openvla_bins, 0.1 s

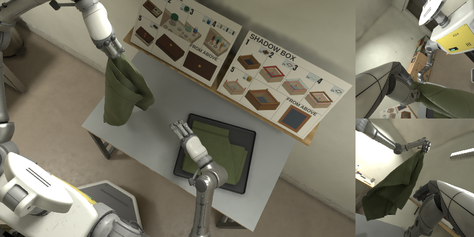R 0 70 1263, -48 -39 78, -30 -76 -57, 85, tips 10 0 134, 25 102 136, 7 102 135, -12 102 131. L -196 -205 935, 29 35 89, -36 -82 44, 0, tips 18 -46 132, 18 -60 135, 7 -59 134, -11 -54 131. Base. Camera 2322, 8 -34 -94

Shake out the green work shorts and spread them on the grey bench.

128 128 128 128 128 128 209 128 128 128 128 128 128 128 128 128 128 128 128 128 129 128 130 132 136 0 128 128 128 128 128 128 128 128 128 128 128 128 128 128 128
